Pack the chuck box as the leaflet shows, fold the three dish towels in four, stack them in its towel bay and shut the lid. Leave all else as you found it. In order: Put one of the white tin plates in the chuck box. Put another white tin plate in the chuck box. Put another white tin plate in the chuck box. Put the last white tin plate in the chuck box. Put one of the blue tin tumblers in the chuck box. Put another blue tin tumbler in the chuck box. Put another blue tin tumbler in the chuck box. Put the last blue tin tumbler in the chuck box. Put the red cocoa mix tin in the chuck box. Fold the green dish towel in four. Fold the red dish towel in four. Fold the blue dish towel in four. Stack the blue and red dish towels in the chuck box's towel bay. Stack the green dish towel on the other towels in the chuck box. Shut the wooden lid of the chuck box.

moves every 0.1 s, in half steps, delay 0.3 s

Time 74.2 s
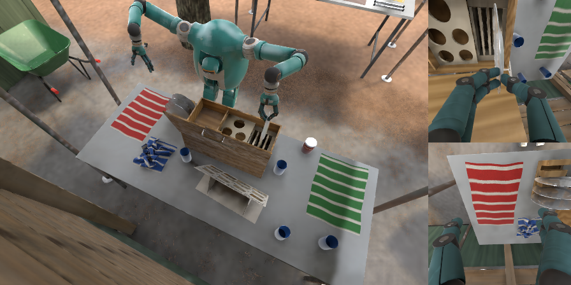C560 R374755540492598483591500458126t500425646i512574647m488574647e373704624 L563737418503595469589483457000t500509645i512494646m488494646e606706491

L502556501
L500552500
L500532500
hold
hold
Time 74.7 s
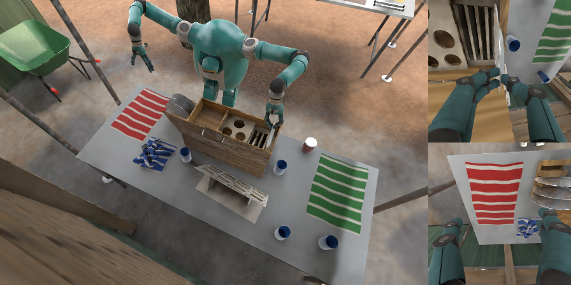C560 R374756540492598483591500458126t500425646i512574647m488574647e373704624 L570751414504595469589482459000t500509645i512494646m488494646e609709493

L498498501
hold
hold
L500500500
hold
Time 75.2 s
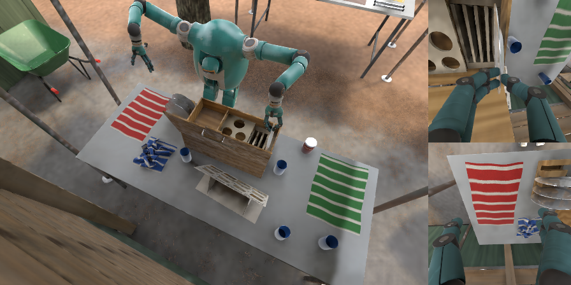C560 R374756540492598483591500458126t500425646i512574647m488574647e373704624 L570755414505595469589482459000t500509645i512494646m488494646e610710493

L500500500
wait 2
E509498
E532493
E562487
E584483
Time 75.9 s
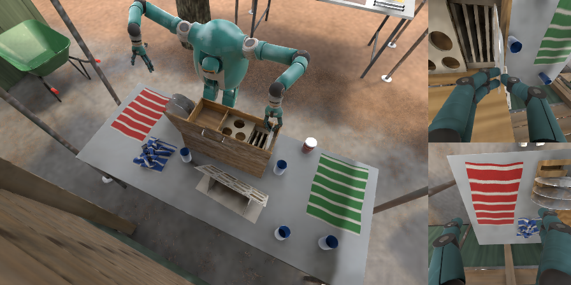C560 R374756540492598483591500458126t500425646i512574647m488574647e373704624 L570755414504595469589482459000t500509645i512494646m488494646e610710493

E586483
E566487
hold
hold
hold
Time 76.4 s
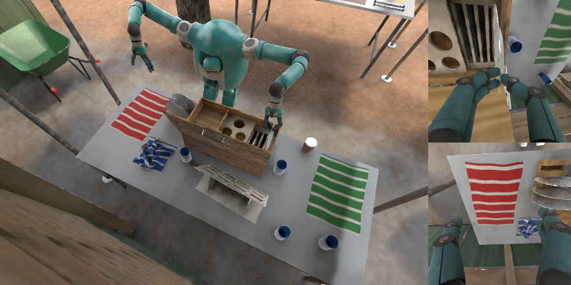C560 R374756540492598483591500458126t500425646i512574647m488574647e373704624 L570755414504595469589482459000t500509645i512494646m488494646e610710493

hold
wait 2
L500502500
L498510500502502502500
L498520502503504505500
L498526502503506507500
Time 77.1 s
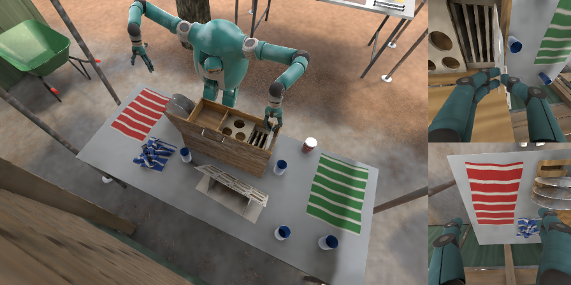C560 R374756540492598483591500458126t500425646i512574647m488574647e373704624 L570755414504595469589482459000t500509645i512494646m488494646e610710493

L498526500501506504500
L498526500502504502500
L500526502
L500526502
L500526500
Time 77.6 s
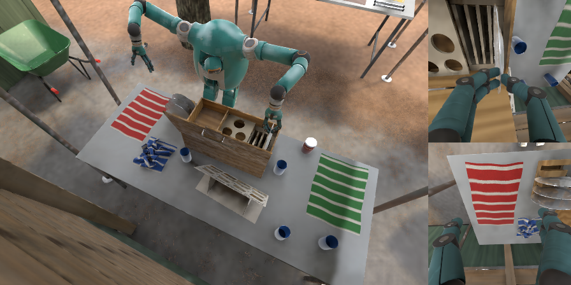C560 R374756540492598483591500458126t500425646i512574647m488574647e373704624 L569760414500596470588486455000t500509645i512494646m488494646e610711493

L500526500
L500526502
L500526502
L500526500
L500526500
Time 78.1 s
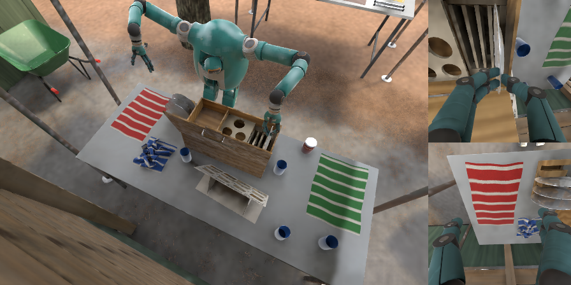C560 R374756540492598483591500458126t500425646i512574647m488574647e373704624 L569768414499596471588487454000t500509645i512494646m488494646e611712493

L500526500
L500526500
L500526502500500502500
L500526502
L500524500
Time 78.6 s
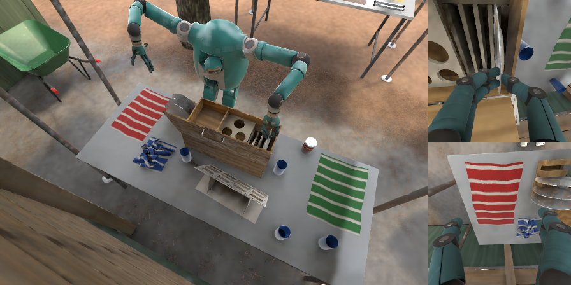C560 R374756540492598483591500458126t500425646i512574647m488574647e373704624 L569775414500596471588487455000t500509645i512494646m488494646e611714493

L500524500
L500524502
L500514502
L500504500
hold
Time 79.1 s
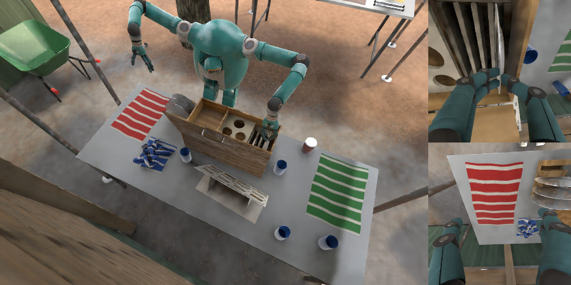C560 R374756540492598483591500458126t500425646i512574647m488574647e373704624 L569782414499596471588487455000t500509645i512494646m488494646e611715492

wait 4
L502498502
hold
hold
L500500500
hold
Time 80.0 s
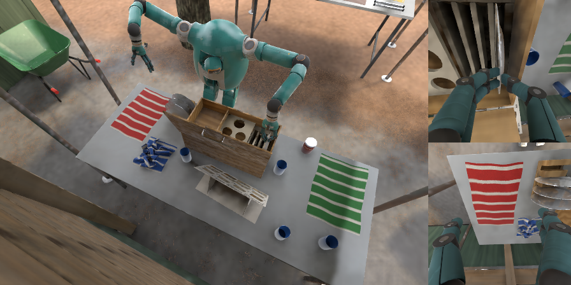C560 R374756540492598483591500458126t500425646i512574647m488574647e373704624 L569784414499596471588487455000t500509645i512494646m488494646e611716492

L500504500500500498500
L498510500499500496500
L496516501497500495500
L496518501497500495500
L498518502497500495500
L498518500497500495500
L498518500497500495500
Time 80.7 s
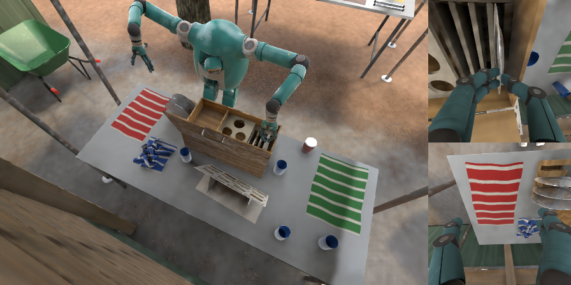C560 R374756540492598483591500458126t500425646i512574647m488574647e373704624 L569786414501595470588485455000t500509645i512494646m488494646e611716492

L498518500499500494500e493500493
L500518502499500494500i500523487m500522487
L498516502497500495500
L500514502
L500506500498500498500
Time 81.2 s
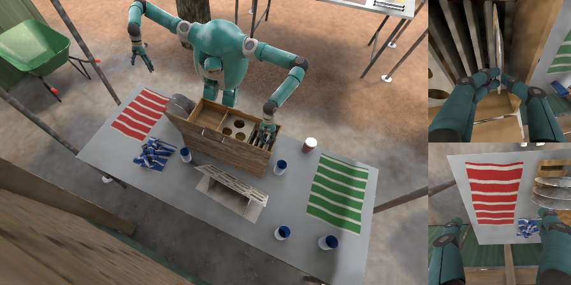C560 R374756540492598483591500458126t500425646i512574647m488574647e373704624 L569792414506595468587479455000t500509645i512494646m488494646e610718490

hold
hold
hold
L500500500t500487494i500512495m500511495
Lt500499500i500501500m500501500
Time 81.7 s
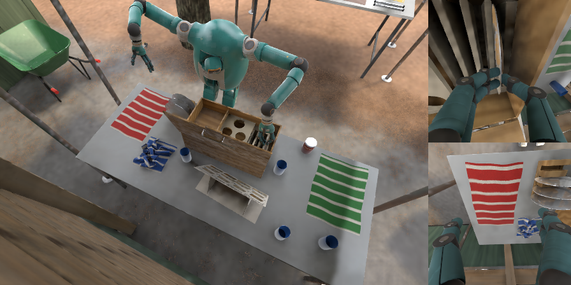C560 R374756540492598483591500458126t500425646i512574647m488574647e373704624 L569794414508594466586476456000t500509645i512494646m488494646e609718490

Lt500501500i500499500m500499500
Lt500502500i500497500m500497500
Lt500503499i500497499m500497499
Lt500504499i500494499m500494499
Lt500505500i500495500m500494500
Lt500502500
Lt500500501
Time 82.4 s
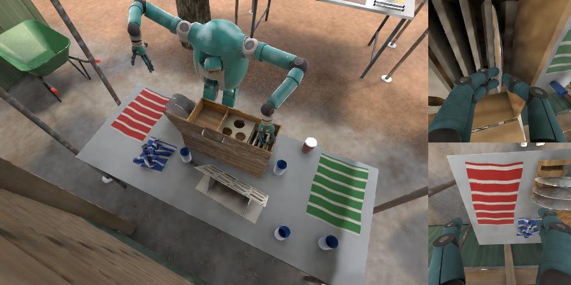C560 R374756540492598483591500458126t500425646i512574647m488574647e373704624 L569794414509594466586476456004t500512645i512491647m488491646e609718489

hold
hold
hold
hold
L498478502
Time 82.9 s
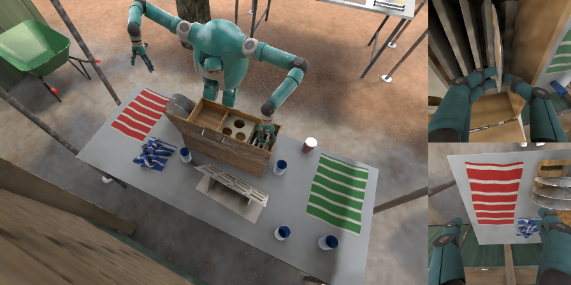C560 R374756540492598483591500458126t500425646i512574647m488574647e373704624 L569794414509594466586476456012t500516645i512486647m488486646e609718489

L495456505
L493444507502500500500
L493450505
L496470501
hold
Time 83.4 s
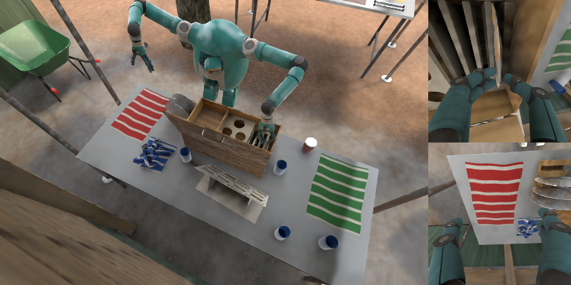C560 R374756540492598483591500458126t500425646i512574647m488574647e373704624 L569790415508594466586476456012t500515646i512486647m488486646e610717490

L500500500
hold
L495496505500502502500t500504500i500496500m500496500
L469482525500506502500t500509500i500491500m500491500
L441466546501510504500
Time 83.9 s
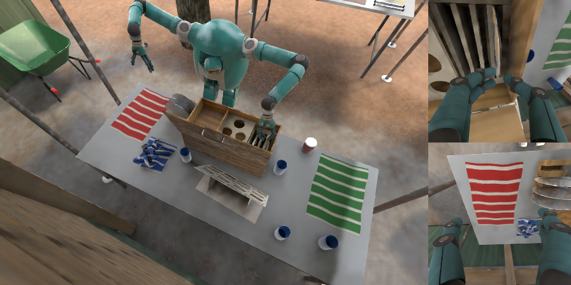C560 R374756540492598483591500458126t500425646i512574647m488574647e373704624 L567783415508594467586477455012t500515646i512486647m488486646e610715491

L427458556503512505500
L425458556503514505500
L425464558503518505500
L424472560503520505500
L420482559502526502500e484494485
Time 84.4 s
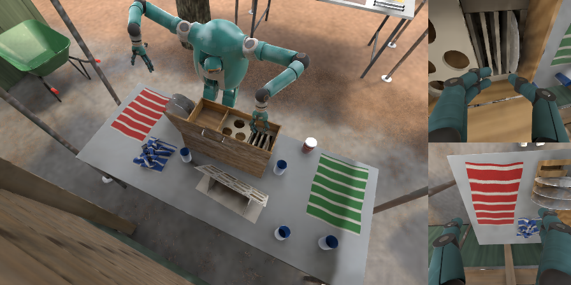C560 R374756540492598483591500458126t500425646i512574647m488574647e373704624 L555776425503595468583480449029t500524646i512478647m488477646e610713492

L418490561502530502500e479496480
L418496561502534502500e476498477
L418500563502536500500
L420500561500536500500
L420502561500536500500
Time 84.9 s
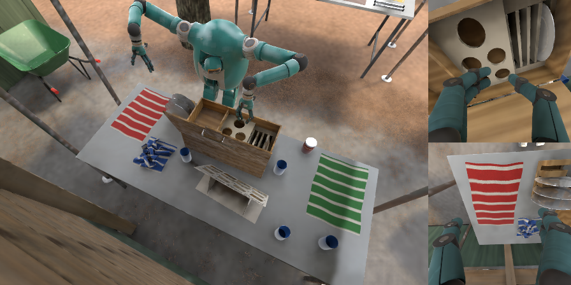C560 R374756540492598483591500458126t500425646i512574647m488574647e373704624 L533770441493595469570482430030t500524646i512477647m488477646e607712489

L418500561500536500500
L418500561502534500500
L420500561502534502500e442502463
L418498561500536502500e435500464
L418500563500536500500e427504463
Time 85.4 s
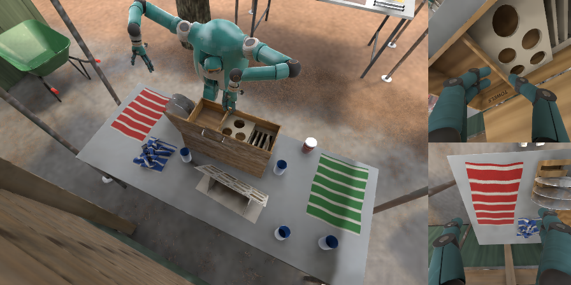C560 R374756540492598483591500458126t500425646i512574647m488574647e373704624 L511770458484595473542482411030t500524646i512477647m488477646e597713480

L418498561500536500500e423504466
L420500561502536500500e420506469
L418500561502534502500e417506473
L418500561500534502500
L420500561500536502500
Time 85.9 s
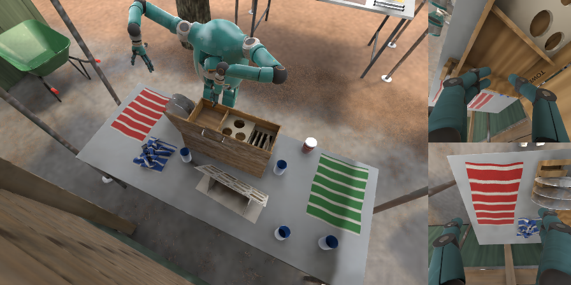C560 R374756540492598483591500458126t500425646i512574647m488574647e373704624 L489770475476595480511482402030t500524646i512477647m488477646e578714470

L418502561500534500500
L418510559500530500500
L420520559502526502500
L425530558502520502500e411516509
L425536558500518500500
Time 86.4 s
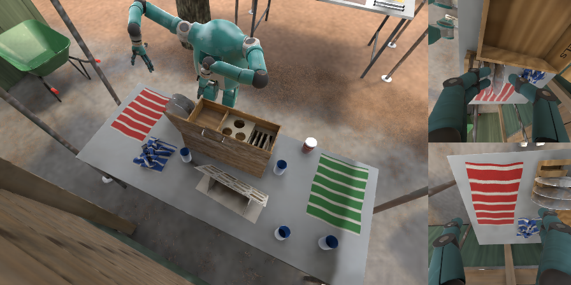C560 R374755540492598483591500458126t500425646i512574647m488574647e373704624 L467771491472595488480482404030t500524646i512477647m488477646e553716465

L425538558500516502500
L425540556500514502500
L432536551500514502500
L458522533
L486508512
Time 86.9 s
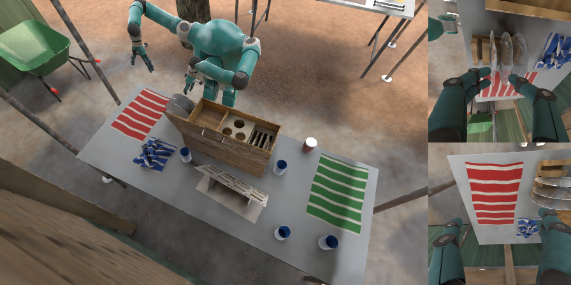C560 R374756540492598483591500458126t500425646i512574647m488574647e373704624 L446780507470595494463482409030t500524646i512477647m488477646e528721467

hold
hold
L500500500
hold
hold
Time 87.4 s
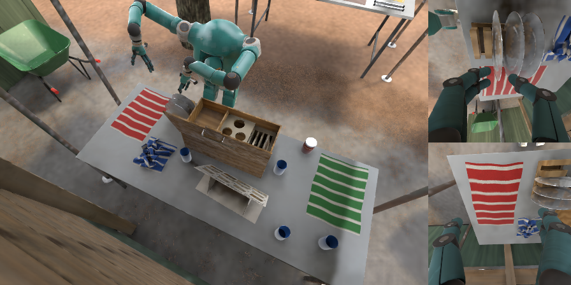C560 R374755540492598483591500458126t500425646i512574647m488574647e373704624 L438784512469595495458482411030t500524646i512477647m488477646e517725471

L500498500
hold
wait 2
L494516499500500498500
L491532496
L489538496502500498500
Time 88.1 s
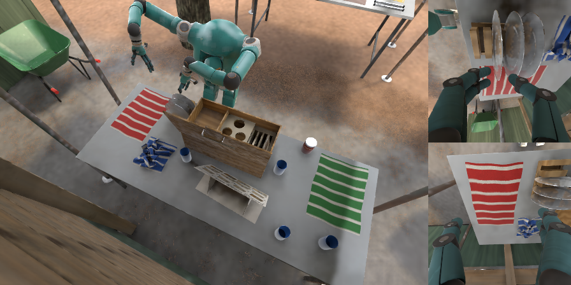C560 R374756540492598483591500458126t500425646i512574647m488574647e373704624 L438784512469595495458482411030t500524646i512477647m488477646e517725471

L491536496
L494538497
L494536497
L498522500
L498508500
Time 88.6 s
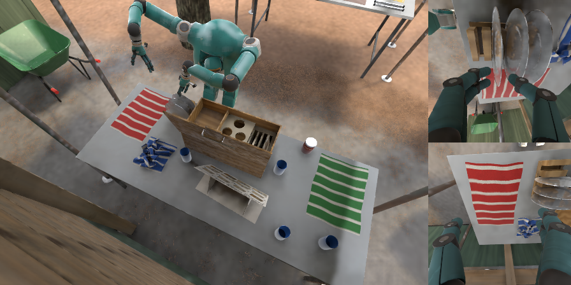C560 R374756540492598483591500458126t500425646i512574647m488574647e373704624 L436791511470595496458483411030t500524646i512477647m488477646e515729472

hold
L500500500
hold
hold
hold
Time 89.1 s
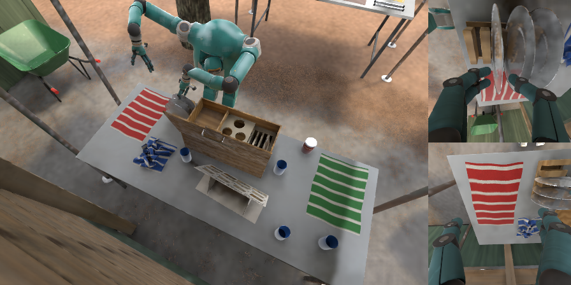C560 R374756540492598483591500458126t500425646i512574647m488574647e373704624 L435796511470595496458483411030t500524646i512477647m488477646e515733472

L502500500
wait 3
Lt500494500i500505500m500504500
hold
Lt500494500i500505500m500504500
Lt500494500i500505500m500504500
Lt500494500i500505500m500504500
Lt500494500i500505500m500504500
Lt500494500i500505500m500504500
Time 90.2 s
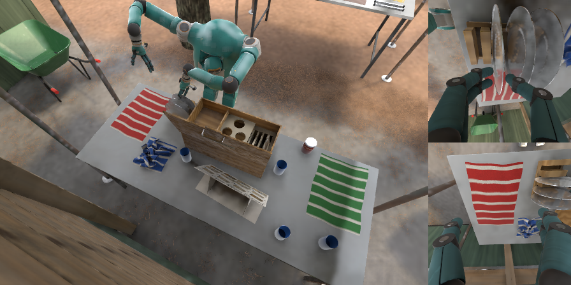C560 R374756540492598483591500458126t500425646i512574647m488574647e373704624 L435796511470595496458483411019t500518646i512482647m488481646e515733472

Lt500494500i500505500m500504500
Lt500494500i500505500m500504500
Lt500495500i500505500m500504500
Lt500499499i500501499m500504500
Lt500500499i500500499m500504500
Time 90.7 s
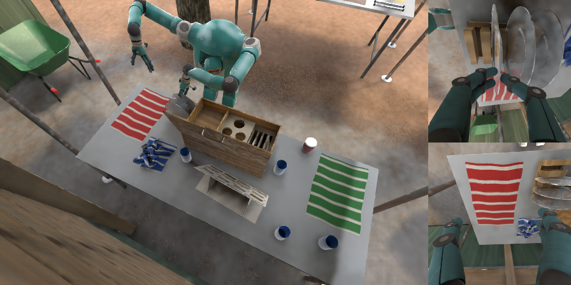C560 R374756540492598483591500458126t500425646i512574647m488574647e373704624 L435796511470595496458483411004t500509646i512489647m488486646e515733472

Lt500493497i500506498m500503499
Lt500481491i500514494m500510495
Lt500472484i500522490m500517491
Lt500471482i500524488m500521489
L500498500t500473482
hold
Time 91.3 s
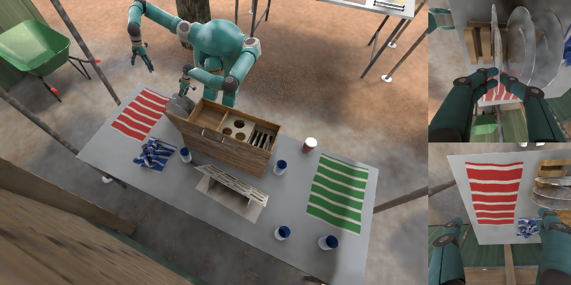C560 R374756540492598483591500458126t500425646i512574647m488574647e373704624 L435796511470595496458483411000t500507645i512490647m488489646e515733472

hold
L500486500t500474483
L500472498
L500466498
L500462500498500500500e500470500
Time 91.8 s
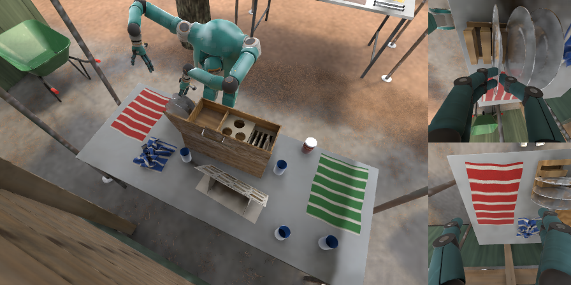C560 R374756540492598483591500458126t500425646i512574647m488574647e373704624 L435796511470595496458483411000t500505645i512491647m488489646e515733472

L500454500e498464502
L498444500
L498430500
L500418498
L500410498
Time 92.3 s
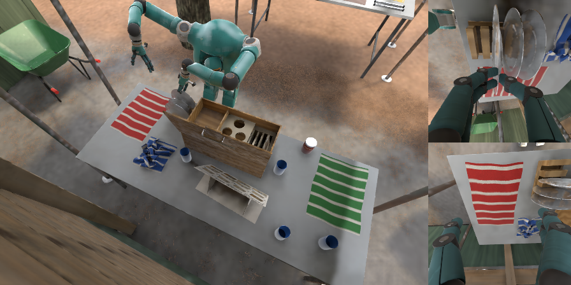C560 R374756540492598483591500458126t500425646i512574647m488574647e373704624 L435785511470595495458483411000t500505645i512491647m488489646e515726472

L500410498
L498410498
L498410498
L500408500
L503410496500498500500
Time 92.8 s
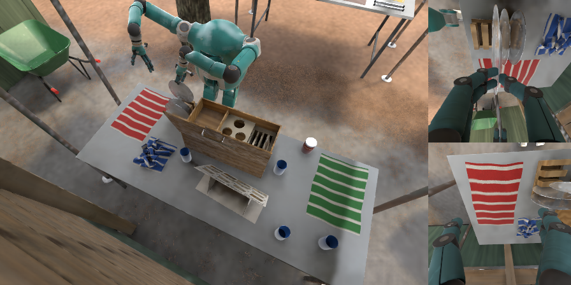C560 R374756540492598483591500458126t500425646i512574647m488574647e373704624 L435762511470595496458483411000t500505645i512491647m488489646e516714473

L516422480500492500500
L533436463500484500500
L548456446500478500500
L558472437498474500500
L562484436500472500500m500522489
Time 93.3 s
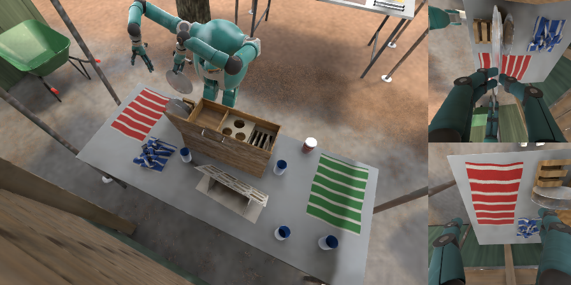C560 R374756540492598483591500458126t500425646i512574647m488574647e373704624 L437739508470595495462483409000t500505645i512491647m488489646e518702476

L564486438500472500500
L567492441500472498500
L569496443500470498500
L571500444500468500500
L573500446498468500500
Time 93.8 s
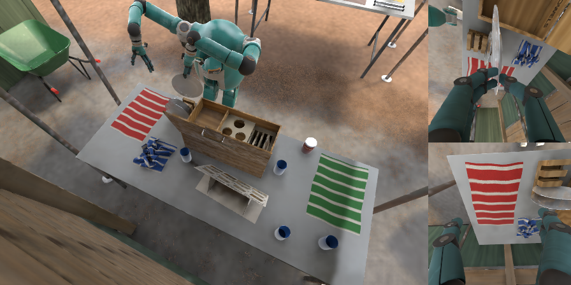C560 R374756540492598483591500458126t500425646i512574647m488574647e373704624 L454733492472595487485482403000t500505645i512491647m488489646e535698471

L572500448498470498500
L572500448500470498500
L573500446500470500500
L573500446500470500500e571500513
L573502446500468498500
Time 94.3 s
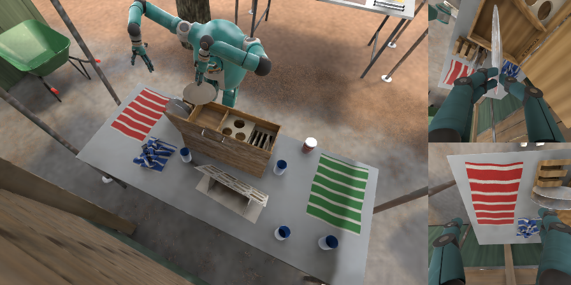C560 R374756540492598483591500458126t500425646i512574647m488574647e373704624 L473733477477595479514482403000t500505645i512491647m488489646e554699470

L573500446500468498500
L573502446500468500500
L573500446498470500500
L573500446498470500500
L573500446500468498500
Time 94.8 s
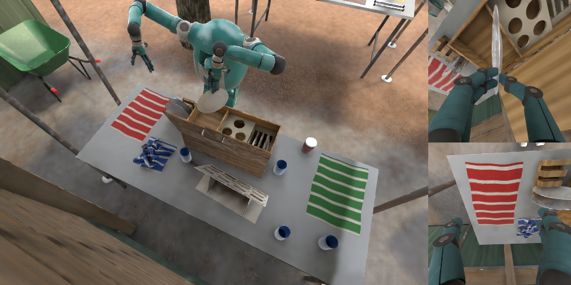C560 R374756540492598483591500458126t500425646i512574647m488574647e373704624 L493733462484595474541483411000t500505645i512491647m488489646e573700473

L573500446500468498500t500475484m500522488
L573500446500470500500
L573500446498470500500
L573500446498470500500
L573500446500470500500
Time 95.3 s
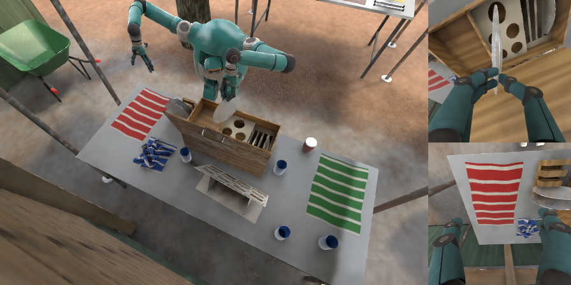C560 R374756540492598483591500458126t500425646i512574647m488574647e373704624 L513733447492595470565483426000t500505645i512491647m488490646e586702477

L574502448500472500500
L576504451500480500500
L579506453500486500500e532502524
L579506457500490502500e534502526
L581508458502492502500e532504526
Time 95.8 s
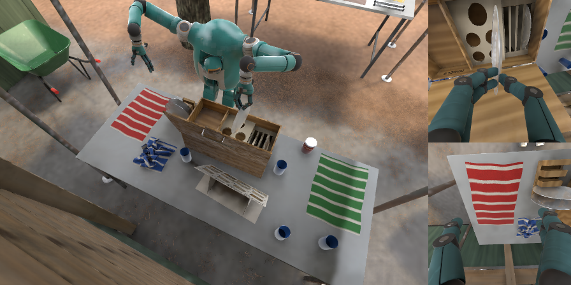C560 R374756540492598483591500458126t500425646i512574647m488574647e373704624 L534734433499595469583483446000t500505645i512491647m488490646e596704482

L578512459502494502500
L574514462500494502500
L556534471500496502500
L538548480500498502500
L518554491
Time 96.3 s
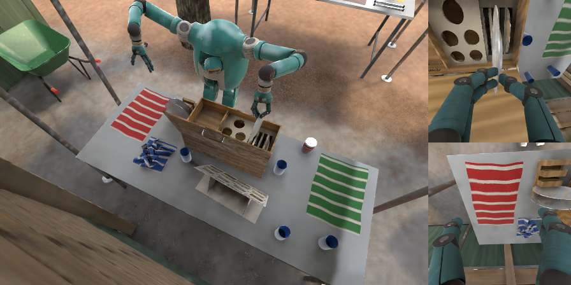C560 R374755540492598483591500458126t500425646i512574647m488574647e373704624 L555737421499596471587486453000t500505645i512491647m488490646e604705489

L504556499
L500556502
L500552502
L500532500
hold
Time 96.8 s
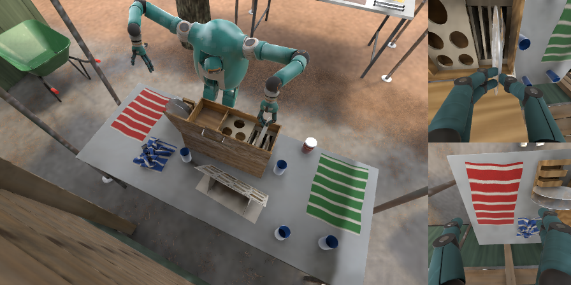C560 R374756540492598483591500458126t500425646i512574647m488574647e373704624 L562750418499596471588487454000t500505645i512491647m488490646e608708492

hold
hold
L502506500500496500500
L504516501500492500500
L506522503500492498500
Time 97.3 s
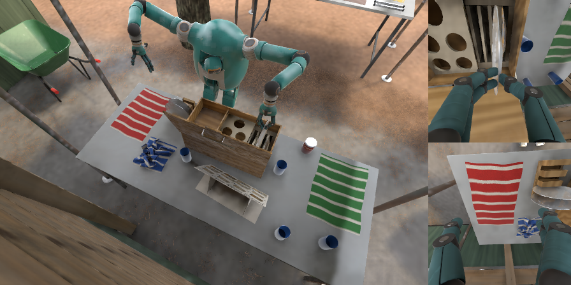C560 R374756540492598483591500458126t500425646i512574647m488574647e373704624 L562756418499596471588487454000t500505645i512491647m488490646e609710492

L504522503500494498500
L502522500500496500500
L500526500
L500528500
L500526502
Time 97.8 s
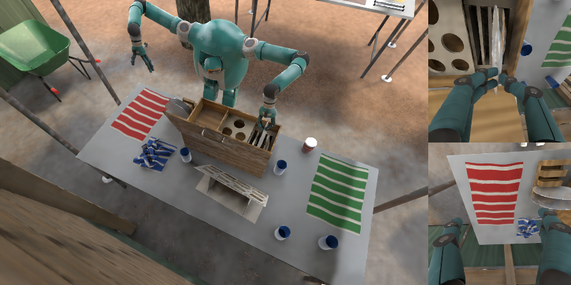C560 R374756540492598483591500458126t500425646i512574647m488574647e373704624 L563761418501596471590486459000t500505645i512491647m488490646e610710493

L500526502t500475485i500525487m500523488
L500528502
L500528500
L500526500
L500526500
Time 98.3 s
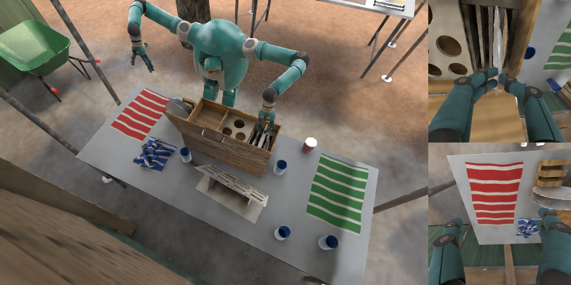C560 R374756540492598483591500458126t500425646i512574647m488574647e373704624 L563769418501596471591486460000t500505645i512491647m488490646e610712493

L500526500
L500528502
L500528502
L500528502
L498528500
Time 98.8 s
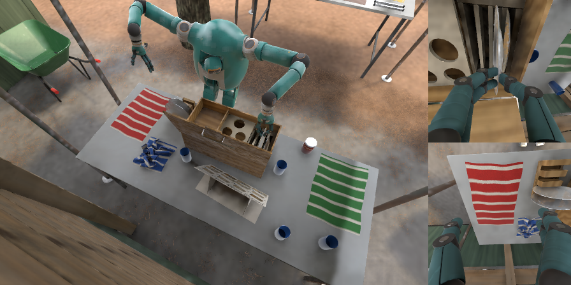C560 R374756540492598483591500458126t500425646i512574647m488574647e373704624 L563776418501596471591486460000t500505645i512491647m488490646e610714492

L498526500
L500522500
L500520502498500498500e496496497
L498520502e495498495
L498518500498500498500
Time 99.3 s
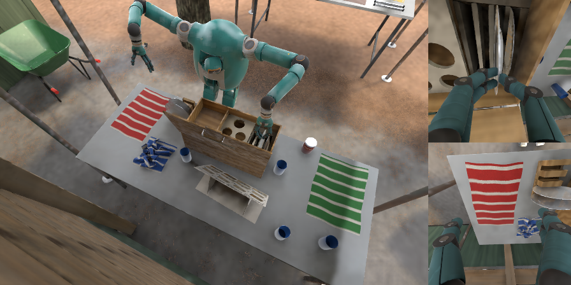C560 R374756540492598483591500458126t500425646i512574647m488574647e373704624 L563784418502596471591486460000t500505645i512491647m488490646e610716491

L500520502498500498500
L500518502498500498500
L500518502498500498500
L498518502499500496500
L498518500
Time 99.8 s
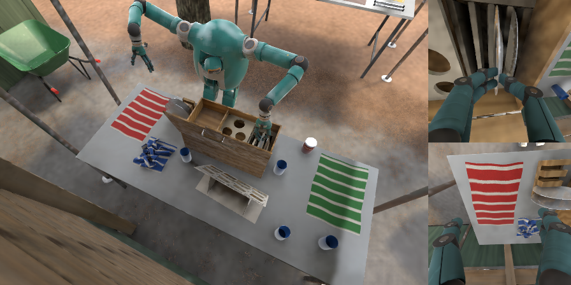C560 R374756540492598483591500458126t500425646i512574647m488574647e373704624 L563789418504595469590483460000t500505645i512491647m488490646e609716490

L498518500498500498500
L500518502498500498500
L500512502
hold
hold
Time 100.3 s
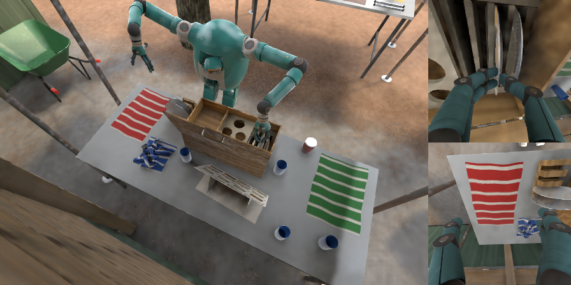C560 R374756540492598483591500458126t500425646i512574647m488574647e373704624 L563794418507594468590480461000t500505645i512491647m488490646e609718489

hold
Lt500487493i500513494m500512494
Lt500499500i500501500m500501500
Lt500501500i500498500m500498500
Lt500502500i500497500m500497500
Lt500503499i500496499m500496499
Lt500507499i500495500m500495500
Lt500508499i500497500m500497501
Lt500506500m500500501
